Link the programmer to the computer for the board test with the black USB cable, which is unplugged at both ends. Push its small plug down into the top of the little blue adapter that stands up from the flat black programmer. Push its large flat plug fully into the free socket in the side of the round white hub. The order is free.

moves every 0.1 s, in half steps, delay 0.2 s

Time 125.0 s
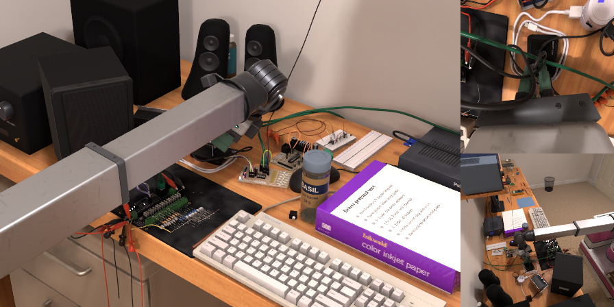C532 R498717603452586517534500594010e503676576

hold
R496504499
R497502498
hold
R498500499
hold
R497500498
R497502498
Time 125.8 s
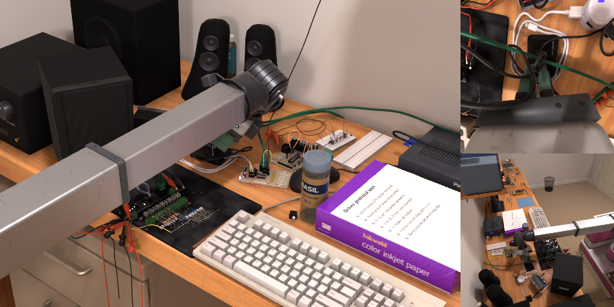C532 R498717603452586517534500594010e503676576

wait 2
R498502496
R498504496
hold
R497506498
R497508498
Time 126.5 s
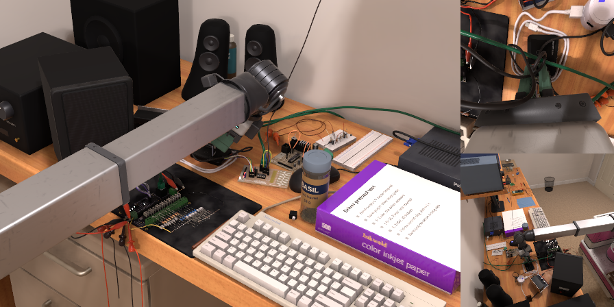C532 R498717602452586518534500594010e503676576

hold
R497510498
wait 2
R497508498
R498506499
R498502499
R498500499
R498498499
R498496499
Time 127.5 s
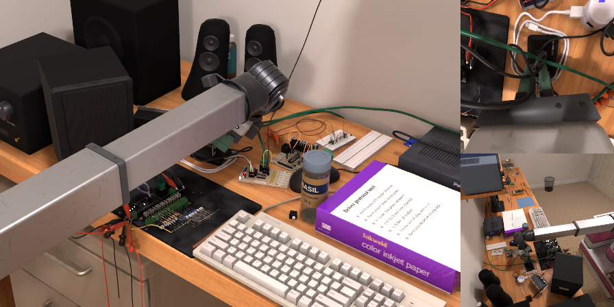C532 R498717602452586517534500594010e504676576

hold
R497496498
hold
hold
R498496499
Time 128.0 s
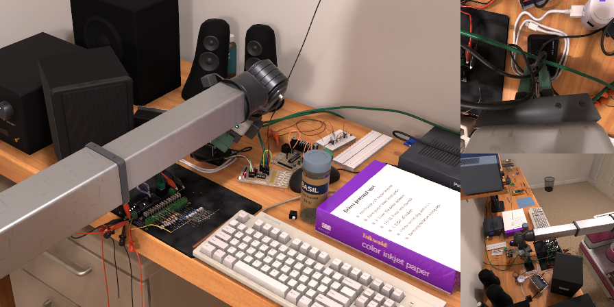C532 R497717602452586517534500594010e503675576

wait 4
R498494499
R498492499
hold
hold
hold
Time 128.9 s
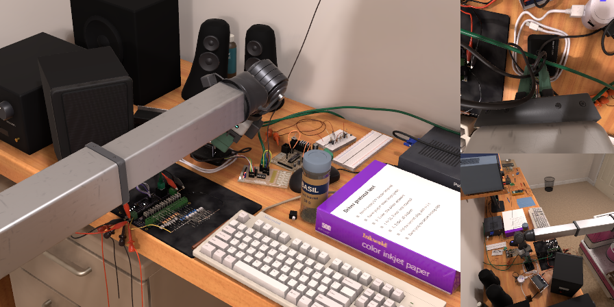C532 R498716602452586517534501594010e503675575

R497496498
hold
hold
hold
hold
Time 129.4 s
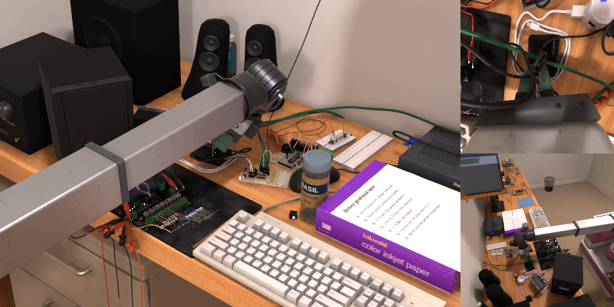C532 R497716602452586517534501594010e503675575

R498498499
hold
R500498500
hold
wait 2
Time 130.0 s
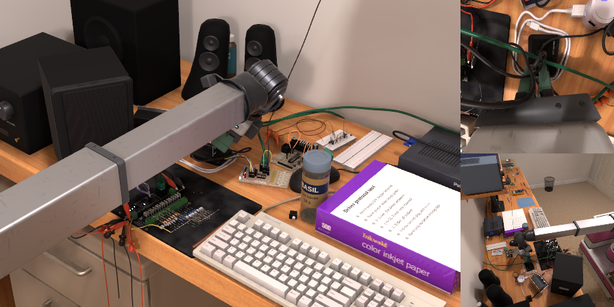C532 R498717602452586517534501594010e503675575

hold
R498498499
R498500499
R497500501
R497502501
hold
R497504501
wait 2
R498502499
R498500499
R497498501
R497496501
R497494501
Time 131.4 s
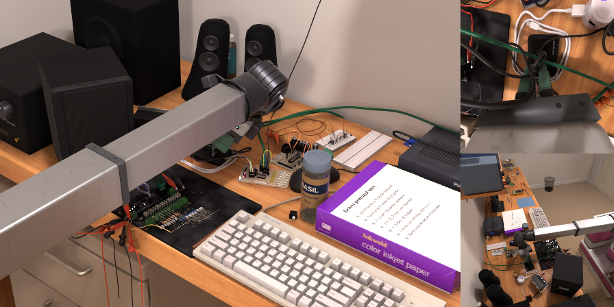C532 R498717602452586517534501594010e503676575

hold
R498494499
hold
hold
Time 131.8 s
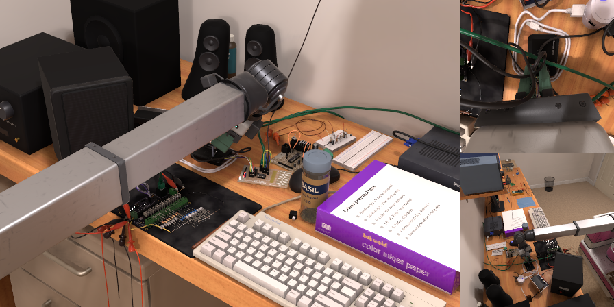C532 R498716602452586517534501594010e503675575

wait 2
R500498500
hold
R498500499
R497500501
R497502501
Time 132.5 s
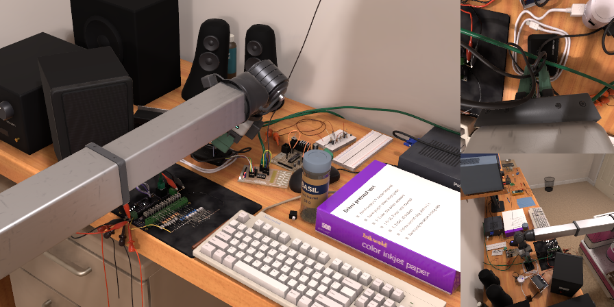C532 R498717602452586517534501594010e503676575

hold
R497504501
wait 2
R497502501
R497500501
R497498501
R497496501
R497494501
hold
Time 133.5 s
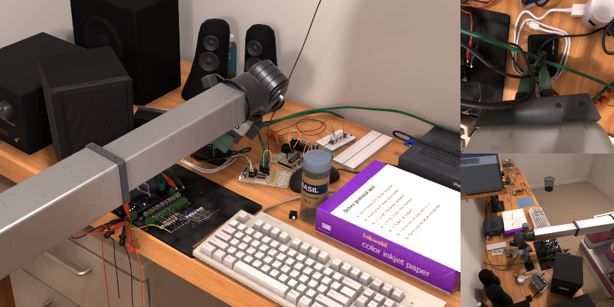C532 R498717602452586517534501594010e503676575

R498494499
hold
R498496499
R498498499
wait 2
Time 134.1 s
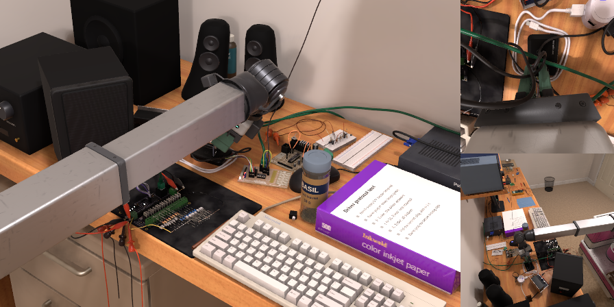C532 R498716602452586517534501594010e503675575

hold
R500496500
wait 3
R498494499501498498500
R498494499500496500500
R500494500500496500500
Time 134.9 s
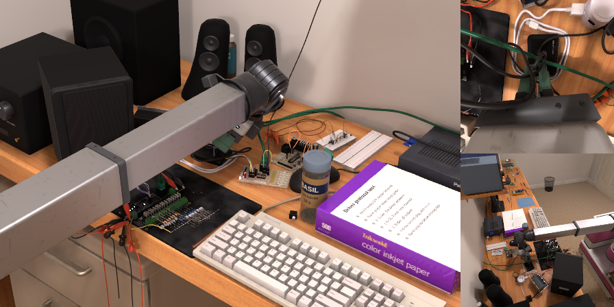C532 R498717602453586517534500594010e504675575

hold
R498498499
R497500501
R497500501
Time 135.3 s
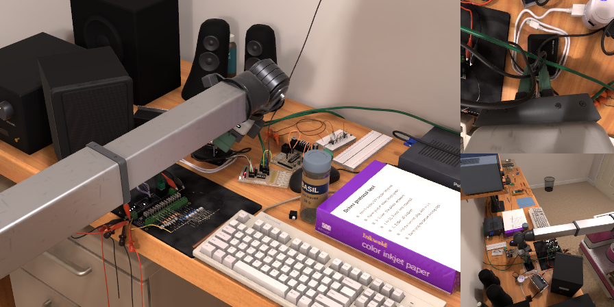C532 R498716602452586516532500595010e504675576

R497502501
hold
R498504499
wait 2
R498502499
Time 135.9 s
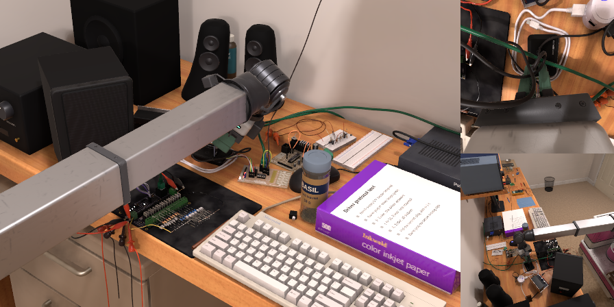C532 R498717602452586516532500595010e504676576

R498500499
R497496501
R497494501
R498492499
R498490499
R498492499495500494500
R498494499488500489500
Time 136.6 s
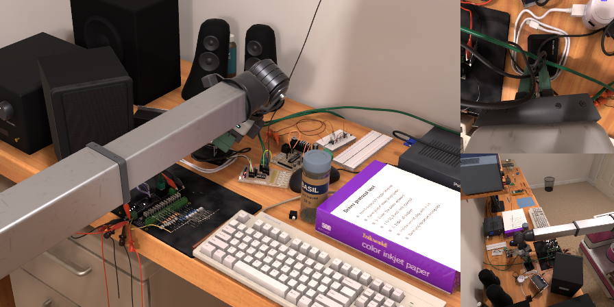C532 R498716602452586516532500595010e504675576

R498494499484500484500
R498492499481500482500
R497492501480500479500
R497492501480500479500
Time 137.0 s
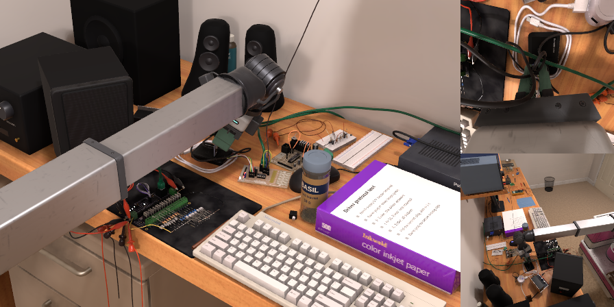C532 R498716602459591509532505594010e500672580

R498494499479500481500
R499494497479500481500
R498494499479500481500
R497492498481500482500
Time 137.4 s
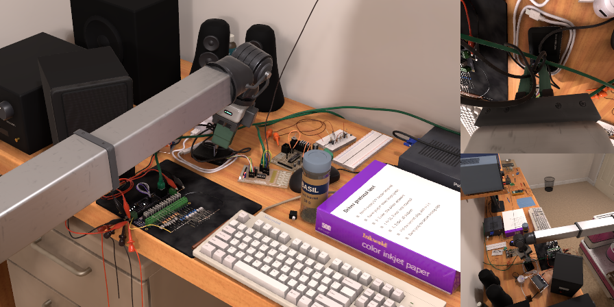C532 R498715602472596495534514593010e495670586

R498494499484500484500
R498494499489498488500
R497496501
R497498501
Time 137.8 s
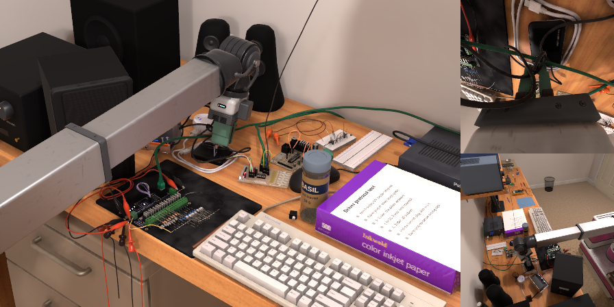C532 R498715601484597484536521591010e490669590

R497500501
hold
hold
R497496501
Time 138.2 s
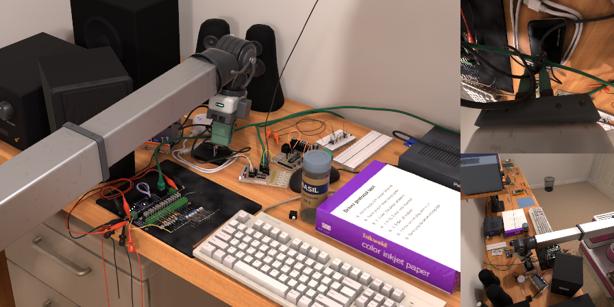C532 R498715602486597482536522591010e489669591

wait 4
R499498502498502499500
hold
R498498503
hold
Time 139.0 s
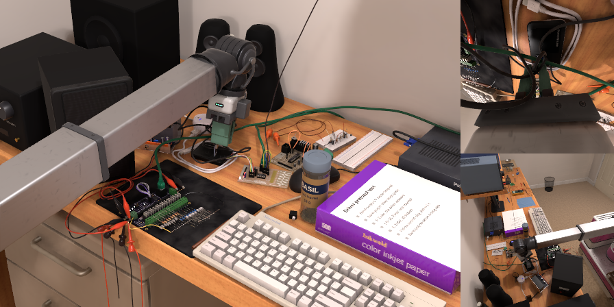C532 R498715602486597482537522590010e489669591

R496498502
hold
R496498502
hold
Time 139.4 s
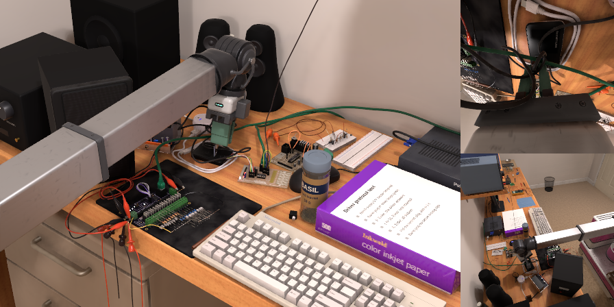C532 R498715602486597482537523590010e489670592

hold
hold
R498498499502500504500
R498500499505500506500
R498500499509500508500
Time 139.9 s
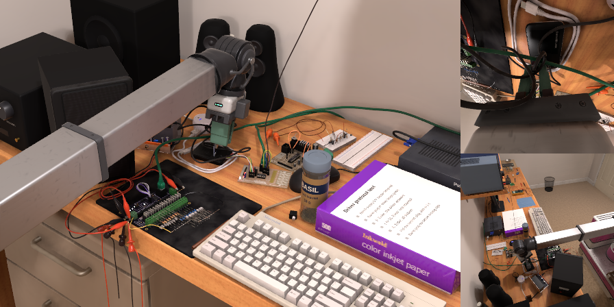C532 R498716603485597482536522590010e489670592

R498500499510500510500
R497500501512498511500
R497500501512498511500
R498500499512500511500
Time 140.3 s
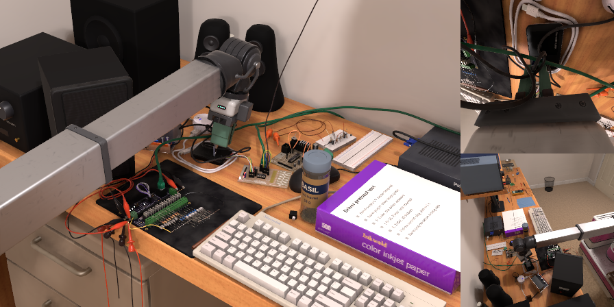C532 R498716603478597488535519592010e492670589

R498500499512500511500
R498500499510500510500
R498500499510498510500
R498500499510498510500
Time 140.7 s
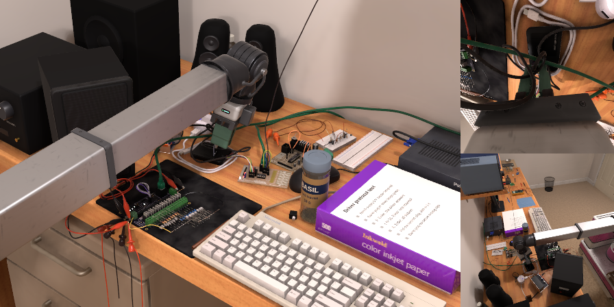C532 R498716603471596496533514593010e495671586

R498500499510500510500
R498500499510500510500
R498500499510500510500
R498500499509500508500
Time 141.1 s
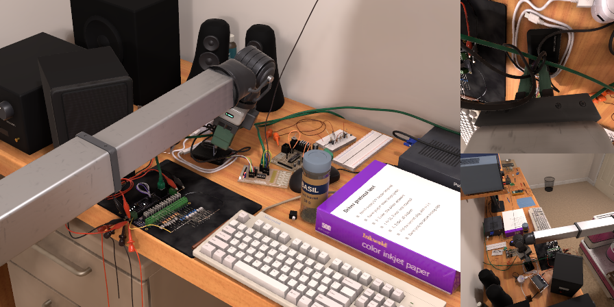C532 R498716603464593503532510594010e499672583

R498500499509500508500
R498500499510500507500
R498502499510500507500
R498502499507500507500
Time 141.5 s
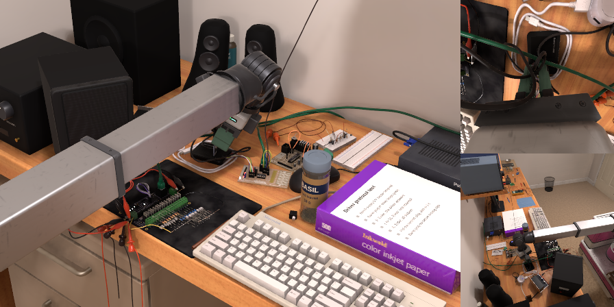C532 R498717603458590509531505595010e501674580

R498502499507500507500
R498502499507500505500
R498502499505500503500
R498502499505500503500
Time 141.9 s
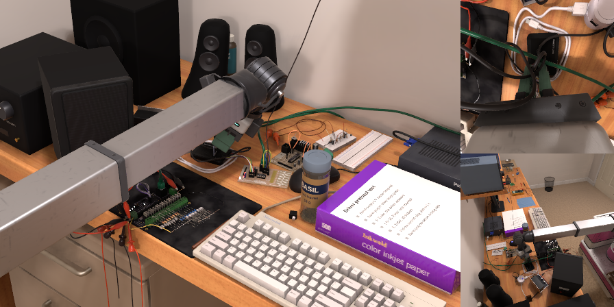C532 R498717603453587514531502595010e503676578

hold
R498502499502500501500
hold
hold
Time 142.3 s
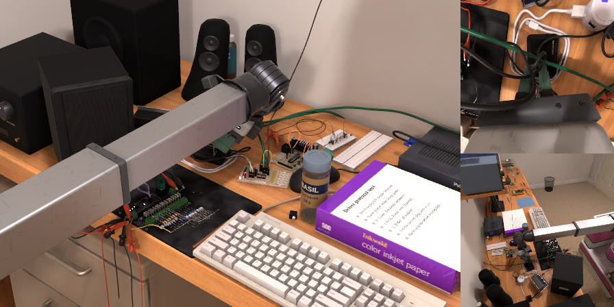C532 R498717603451586516531500595010e504676577

hold
R498502499
R498504499
R498508499
R498510499
R498510499
R498508499
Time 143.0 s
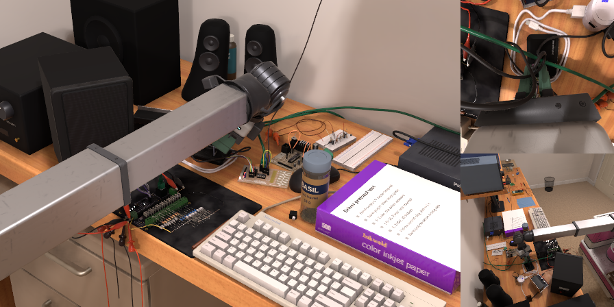C532 R498718603451585516531500595010e504677577

R498508499
R498510499
hold
hold
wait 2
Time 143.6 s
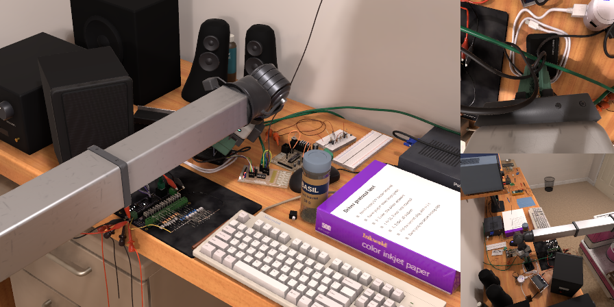C532 R498719603450585516531500595010e505678577

R498512499
hold
R498510499
R498508499
R498504499
R498500499
R498498499
R498496499
R498494499
R498492499
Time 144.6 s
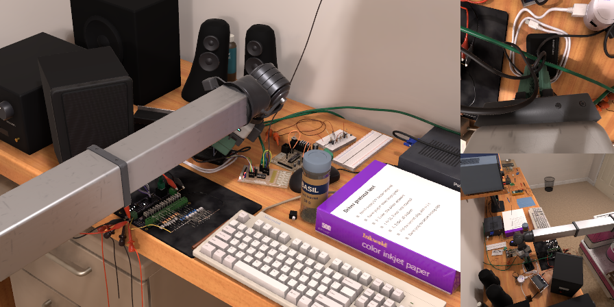C532 R498719603451586516531500595010e504678577

hold
hold
hold
hold
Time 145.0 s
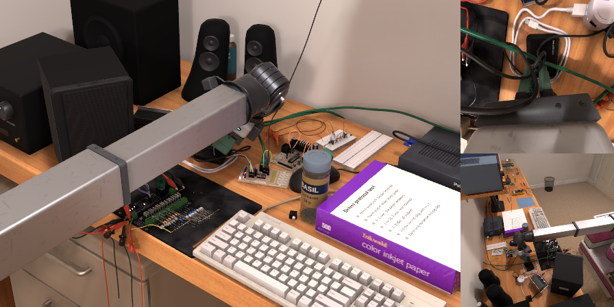C532 R498718603451586516531500595010e504677577

hold
hold
R498494499
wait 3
R499498502
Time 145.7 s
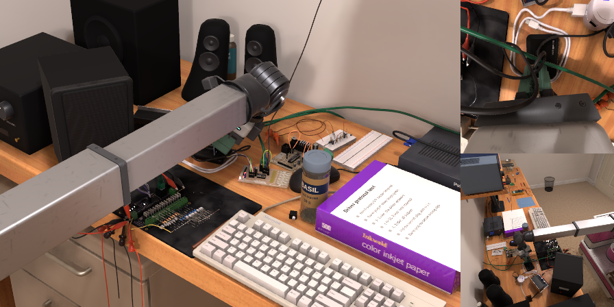C532 R498718602451586516531500595010e504677577

hold
R497500501
R498500499500500500510
R498498499500500500509
hold
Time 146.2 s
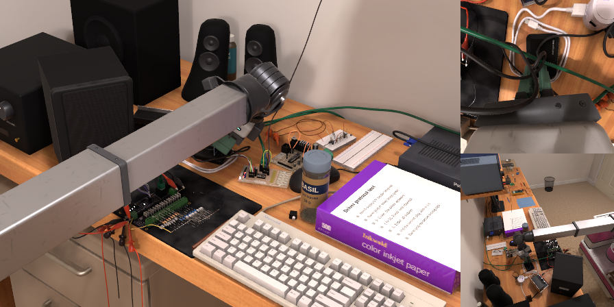C532 R498719603451586516531500595010e504677577

hold
hold
hold
hold
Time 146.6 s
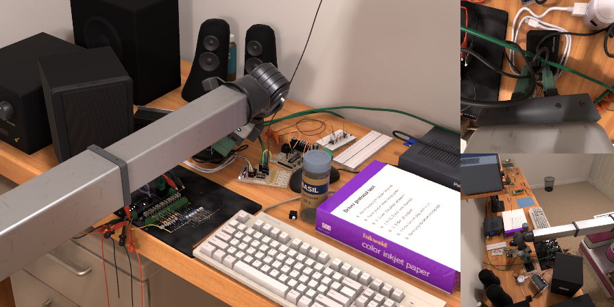C532 R498719603451586516531500595019e504678577

R501488498499500497500
R507480497499500494500
R511470495497500493500
R513466495497500493500
R512462496498500492500
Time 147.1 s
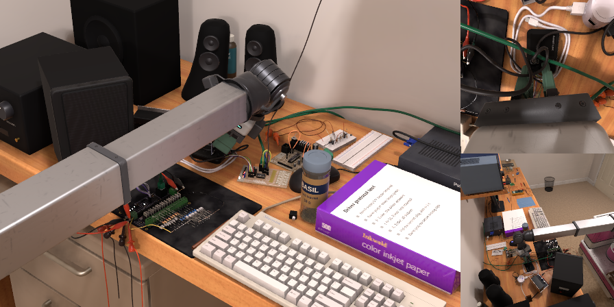C532 R500716602454587515531500595019e505674577

R511462495498500489500
R508460496498500489500
R505460496496500488500
R504462498495500489500
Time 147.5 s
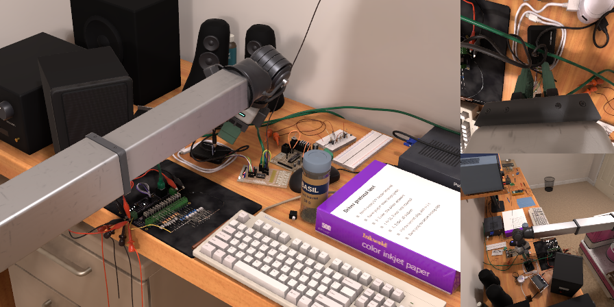C532 R502709601459590513531500595019e504667576

R503464499495500489500
R503470499498500492500
R500476500497500493500
R498486499
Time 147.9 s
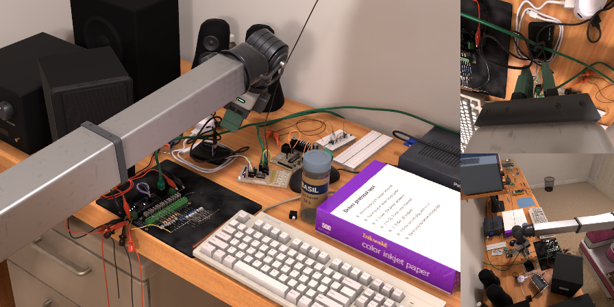C532 R503703601466593511531500595019e502659577

hold
hold
hold
R497478501501500496500
R496460499498500492500
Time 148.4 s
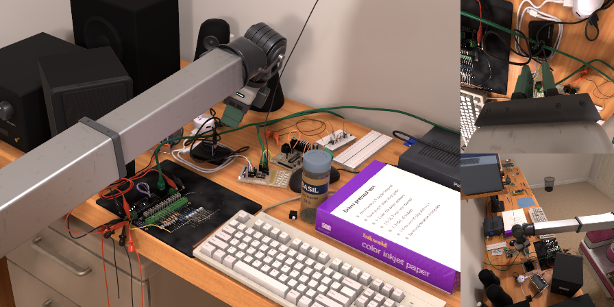C532 R503701601467594510531500595019e502658578

R492440502496498488500
R488434504495500487500
R478430507497500491500
R467434509497500493500
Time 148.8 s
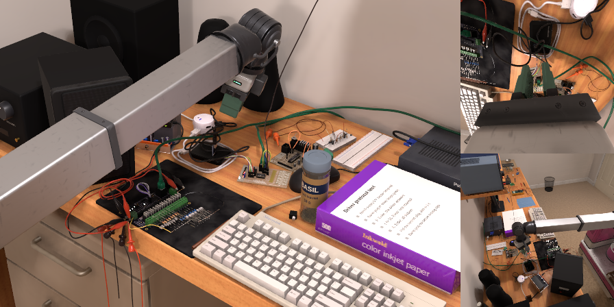C532 R502692601474596508531500595019e498648579

R460442512
R460448512
R466456511
R473468508
